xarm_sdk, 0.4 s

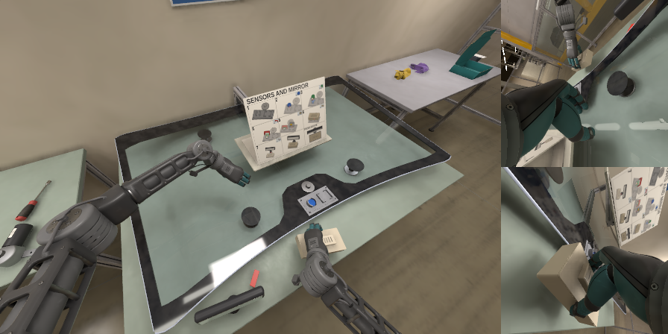R 411 -250 950, 15 -58 -80, 97 24 1, 77, tips 15 2 125, 21 94 126, 4 95 125, -13 91 121. L 623 88 1040, 37 -21 -90, 50 87 0, 39, tips 15 -20 124, 22 -74 125, 4 -74 125, -13 -75 122. Base. Camera 234 6 1655, 60 5 -80, 8 -100 0
right.set_servo_cartesian([410.9, -249.9, 950.3, 179.2, 36.9, 103.3])
right.set_gripper_position(686)
right.move_thumb(15.1, 1.9, 124.7)
right.move_index(20.6, 94.2, 125.8)
right.move_middle(4.2, 94.6, 125.4)
right.move_ring(-12.7, 90.8, 121.4)
left.set_servo_cartesian([622.7, 87.7, 1040.0, -179.9, 25.4, 150.4])
left.set_gripper_position(344)
left.move_thumb(15.1, -20.0, 124.2)
left.move_index(21.6, -74.0, 125.2)
left.move_middle(4.2, -73.7, 125.0)
left.move_ring(-12.7, -74.7, 122.0)
base.move(0.0, 0.0, 0.0)

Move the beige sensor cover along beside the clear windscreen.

right.set_servo_cartesian([365.8, -188.0, 933.5, 179.7, 36.7, 106.4])
right.set_gripper_position(554)
right.move_thumb(15.7, 18.1, 124.8)
right.move_index(20.1, 83.6, 126.8)
right.move_middle(4.2, 89.3, 125.3)
right.move_ring(-12.7, 90.6, 121.4)
left.set_servo_cartesian([622.6, 87.8, 1040.1, -179.9, 25.4, 150.4])
left.set_gripper_position(347)
left.move_thumb(15.1, -20.1, 124.2)
left.move_index(21.4, -74.7, 125.3)
left.move_middle(4.3, -74.3, 125.1)
left.move_ring(-12.7, -75.3, 122.1)
base.move(-0.1, 0.2, 0.0)
